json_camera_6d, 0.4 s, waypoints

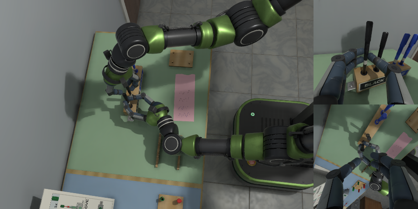R -105 -53 1006, 9 33 94, 83 -54 11, 22, tips 0 -20 146, 12 19 147, -12 19 146. L -102 -10 1126, -88 -39 25, 45 -85 26, 5, tips 0 12 145, 12 -10 147, -12 -10 146. Base. Camera 1145, -9 -34 -94
{"right": {"position": [-0.105, -0.053, 1.006], "rotation": [-0.543, -0.774, 0.326, 0.835, -0.539, 0.112], "gripper": 0.022, "thumb": [0.000, -0.020, 0.146], "index": [0.012, 0.019, 0.147], "middle": [-0.012, 0.019, 0.146]}, "left": {"position": [-0.102, -0.010, 1.126], "rotation": [-0.110, -0.341, -0.934, 0.453, -0.853, 0.258], "gripper": 0.005, "thumb": [0.000, 0.012, 0.145], "index": [0.012, -0.010, 0.147], "middle": [-0.012, -0.010, 0.146]}, "base": [0.000, 0.000, 0.000]}

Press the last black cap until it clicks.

{"right": {"position": [-0.105, -0.053, 1.006], "rotation": [-0.543, -0.774, 0.326, 0.835, -0.539, 0.112], "gripper": 0.022, "thumb": [0.000, -0.020, 0.146], "index": [0.012, 0.019, 0.147], "middle": [-0.012, 0.018, 0.146]}, "left": {"position": [-0.101, -0.005, 1.139], "rotation": [-0.111, -0.342, -0.933, 0.453, -0.853, 0.258], "gripper": 0.000, "thumb": [0.000, 0.001, 0.142], "index": [0.012, -0.002, 0.144], "middle": [-0.012, -0.001, 0.142]}, "base": [0.000, 0.000, 0.000]}
